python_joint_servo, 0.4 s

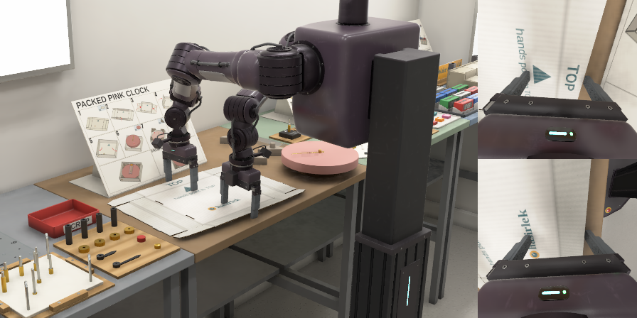R joints 85 -12 -116 89 -65 -7 100, 328 111 16, 5 0 -100, -100 -3 -5, 110. L joints 87 8 -126 53 -60 21 53, 583 117 15, -5 -1 -100, 100 3 -5, 110. Torso joints 817. Base. Camera -1012 1343 802, 69 -64 -33, -67 -74 1
right.servo_j([1.484, -0.218, -2.031, 1.545, -1.139, -0.131, 1.741])
right.gripper.move(0.110)
left.servo_j([1.526, 0.132, -2.199, 0.925, -1.041, 0.365, 0.922])
left.gripper.move(0.110)
torso.move(0.817)
base.move(0.000, 0.000, 0.000)

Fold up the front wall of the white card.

right.servo_j([1.522, -0.217, -2.018, 1.534, -1.154, -0.124, 1.725])
left.servo_j([1.527, 0.136, -2.197, 0.943, -1.066, 0.383, 0.920])
